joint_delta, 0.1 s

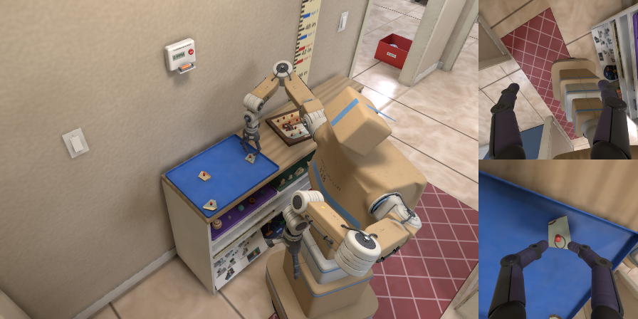R joints -5 108 -10 123 -65 4 -7, 255 -513 55, 0 0 -100, -65 76 0, 31, tips 0 -24 146, 0 23 146. L joints 119 25 -97 113 -83 22 -92, 366 161 182, 1 0 -100, 0 -100 0, 126, tips 0 75 146, 0 -74 147. Torso joints 417. Base. Camera 740 697 1286, -24 -67 -70, -95 32 1

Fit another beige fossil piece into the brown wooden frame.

R497497498498503495497498t500503500i500498500 B500500500
